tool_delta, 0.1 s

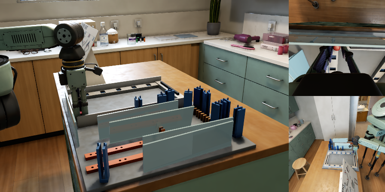R -216 353 765, 1 100 -1, -39 1 92, 26. Base. Camera 405, -1 37 93, 100 3 0

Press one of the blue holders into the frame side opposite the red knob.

R498500482 B500500500
